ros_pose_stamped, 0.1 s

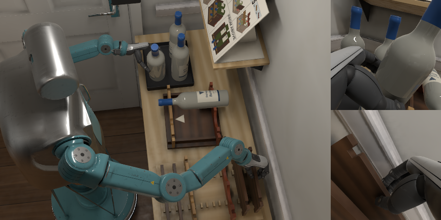R 640 -390 133, -7 -34 -94, 97 -26 2, 7, tips 15 36 124, 24 59 125, 7 59 125. L 459 207 179, 40 -75 -53, -92 -37 -16, 68, tips 15 -6 124, 20 -89 125, 3 -89 125. Base. Camera 130 -742 1671, 17 43 -89, 93 -37 0
right_pose: {position: {x: 0.6405, y: -0.3903, z: 0.1327}, orientation: {x: 0.782, y: 0.599, z: -0.133, w: 0.113}}
right_gripper: {position: 0.0075}
right_thumb: {thumb_x: 0.0151, thumb_y: 0.0361, thumb_z: 0.1240}
right_index: {index_x: 0.0236, index_y: 0.0587, index_z: 0.1253}
right_middle: {middle_x: 0.0065, middle_y: 0.0585, middle_z: 0.1255}
left_pose: {position: {x: 0.4593, y: 0.2072, z: 0.1793}, orientation: {x: 0.701, y: -0.521, z: 0.439, w: 0.211}}
left_gripper: {position: 0.0676}
left_thumb: {thumb_x: 0.0153, thumb_y: -0.0061, thumb_z: 0.1244}
left_index: {index_x: 0.0197, index_y: -0.0888, index_z: 0.1254}
left_middle: {middle_x: 0.0026, middle_y: -0.0887, middle_z: 0.1247}
base: {forward: 0.0000, left: 0.0000, turn_left: 0.000}

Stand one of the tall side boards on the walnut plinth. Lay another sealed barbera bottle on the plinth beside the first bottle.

right_pose: {position: {x: 0.6399, y: -0.3903, z: 0.1337}, orientation: {x: 0.782, y: 0.599, z: -0.133, w: 0.113}}
right_gripper: {position: 0.0000}
right_thumb: {thumb_x: 0.0160, thumb_y: 0.0474, thumb_z: 0.1197}
right_index: {index_x: 0.0226, index_y: 0.0529, index_z: 0.1235}
right_middle: {middle_x: 0.0056, middle_y: 0.0519, middle_z: 0.1223}
left_pose: {position: {x: 0.4479, y: 0.1876, z: 0.1955}, orientation: {x: 0.665, y: -0.587, z: 0.424, w: 0.186}}
left_gripper: {position: 0.0528}
left_thumb: {thumb_x: 0.0219, thumb_y: -0.0431, thumb_z: 0.1174}
left_index: {index_x: 0.0201, index_y: -0.0657, index_z: 0.1235}
left_middle: {middle_x: 0.0037, middle_y: -0.0752, middle_z: 0.1228}
base: {forward: 0.0000, left: 0.0001, turn_left: 0.000}
